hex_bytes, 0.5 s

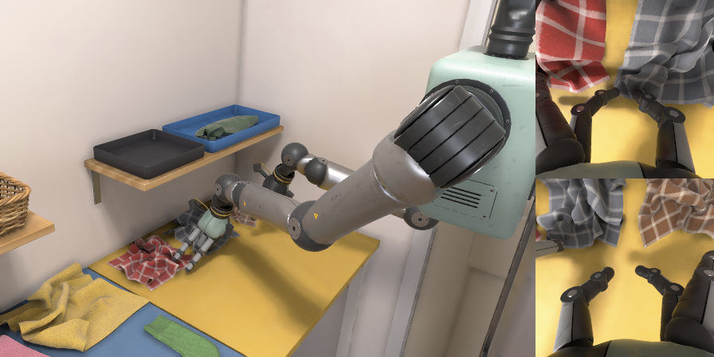R 29 655 1215, -35 91 24, 55 0 84, 30, tips 0 -25 145, 23 102 129, 0 23 146, -23 102 129. L -121 731 1109, -26 95 18, 54 -1 84, 17, tips 0 20 145, 23 -103 129, 0 -15 146, -23 -103 129. Base. Camera 1549, 3 41 91, 100 -8 0

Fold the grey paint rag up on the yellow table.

800800800800800800C21800800800800800800800800800800800800800800800800800800FFF8007BD804800800800800844802800800800800800800
